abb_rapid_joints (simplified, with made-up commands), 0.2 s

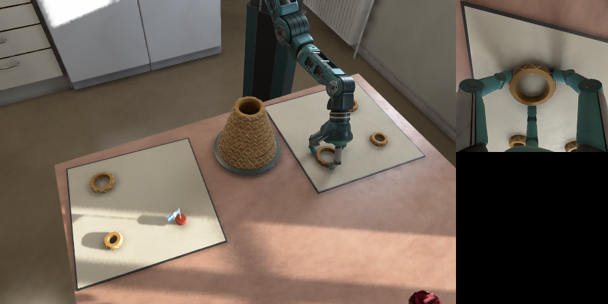R joints -66 44 44 -20 -52 -148, 349 522 20, 0 0 -100, -76 -65 0, 79, tips 0 -47 152, 42 24 152, -42 24 152. Torso joints 782. Base. Camera 1143 707 948, -50 -38 -78, -61 79 0
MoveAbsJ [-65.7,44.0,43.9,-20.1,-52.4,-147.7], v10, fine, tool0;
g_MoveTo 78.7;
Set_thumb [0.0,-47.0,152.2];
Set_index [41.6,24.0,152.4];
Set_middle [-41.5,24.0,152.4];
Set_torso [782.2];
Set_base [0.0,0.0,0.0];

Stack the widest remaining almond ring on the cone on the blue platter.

g_MoveTo 63.0;
Set_thumb [0.0,-36.4,150.4];
Set_index [28.7,16.7,149.5];
Set_middle [-28.7,16.7,149.5];
Set_base [0.2,0.0,0.0];
